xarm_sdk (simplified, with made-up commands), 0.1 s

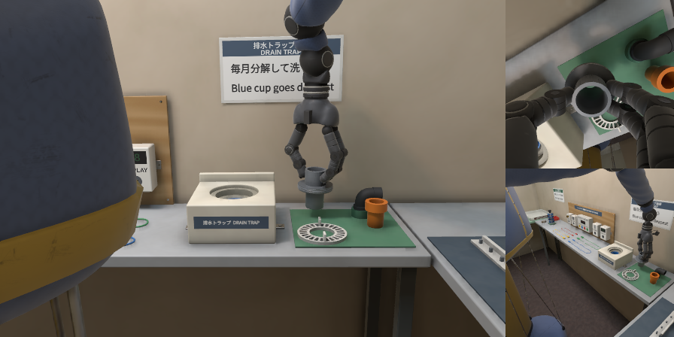R 867 179 116, 0 0 -100, 15 -99 0, 40, tips 0 -31 176, 15 31 178, -15 32 178. Base. Camera 37 -368 373, 72 65 -24, 67 -75 -2
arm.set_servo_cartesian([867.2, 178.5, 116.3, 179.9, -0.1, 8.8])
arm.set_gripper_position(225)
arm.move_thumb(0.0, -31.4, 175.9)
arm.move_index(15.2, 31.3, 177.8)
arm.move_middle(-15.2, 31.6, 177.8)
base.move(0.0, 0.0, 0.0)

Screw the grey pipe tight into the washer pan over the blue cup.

arm.set_servo_cartesian([851.6, 189.0, 152.6, 180.0, -0.1, 17.8])
arm.set_gripper_position(143)
arm.move_thumb(0.0, -2.3, 164.9)
arm.move_index(15.2, 6.2, 169.8)
arm.move_middle(-15.2, 7.6, 169.8)
base.move(0.2, 0.0, 0.0)
